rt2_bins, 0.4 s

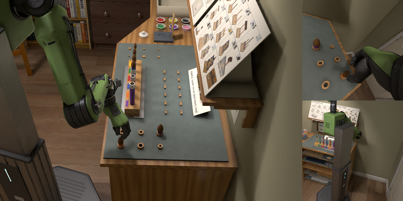R 99 -384 927, 1 1 -100, -57 -82 -1, 35, tips 15 22 124, 24 71 125, 6 72 125, -10 40 66. Base. Camera -717 -719 1972, 69 18 -70, 29 -96 4

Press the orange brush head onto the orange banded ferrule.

0 124 128 120 127 128 120 161 128 128 128 128 128 128 128 128 128 128 128 128 128 128 128
